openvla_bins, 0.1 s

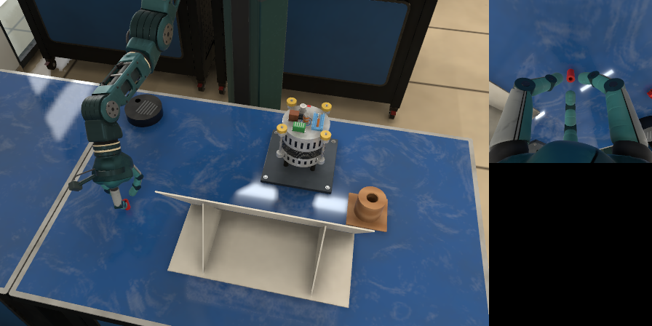R -303 83 1129, 1 63 78, -14 -77 62, 30, tips 0 -23 153, 20 12 153, -20 12 153. Base. Camera 981, -1 -63 -78

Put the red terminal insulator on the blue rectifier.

128 130 131 128 128 128 52 128 128 128 128 128 128 128 128 128 128 128 128
